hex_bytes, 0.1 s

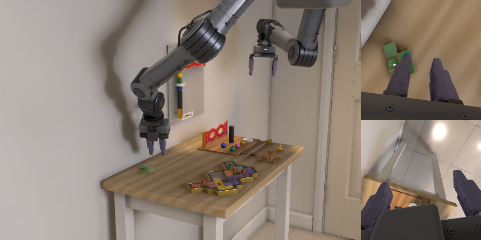R 370 327 2202, -6 100 -6, 100 6 1, 94. L -84 498 1593, 5 91 41, 99 1 -15, 30. Base. Camera 1333, 0 24 97, 100 1 0

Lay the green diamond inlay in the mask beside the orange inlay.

8008008008008008000007E475D82F7DE7C4873ADC800800800
